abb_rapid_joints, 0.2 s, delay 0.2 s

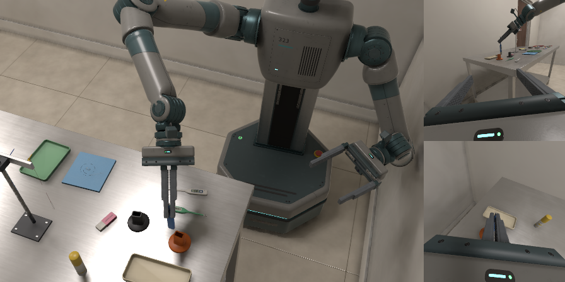R joints -52 144 45 92 -104 26 55, 842 -231 153, 77 23 -59, 29 -96 0, 4. L joints 11 28 2 136 -112 56 -11, 566 158 56, 67 -74 -7, -74 -67 6, 128. Torso joints 534. Camera 1351 -3 1081, -63 -15 -76, -25 97 1
T_ROB_R: MoveAbsJ [-52.1,144.0,44.6,92.3,-103.7,25.6,54.8], vmax, fine, tool0;
T_ROB_R: g_MoveTo 3.9;
T_ROB_L: MoveAbsJ [11.0,28.0,2.1,135.6,-112.4,56.2,-11.1], vmax, fine, tool0;
T_ROB_L: g_MoveTo 128.0;
Set_torso [533.6];

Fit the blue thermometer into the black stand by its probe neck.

T_ROB_R: MoveAbsJ [-56.7,129.3,54.2,87.8,-72.4,28.6,3.9], vmax, fine, tool0;
T_ROB_R: g_MoveTo 0.1;
T_ROB_L: MoveAbsJ [11.1,28.0,2.1,135.6,-112.5,56.3,-11.0], vmax, fine, tool0;
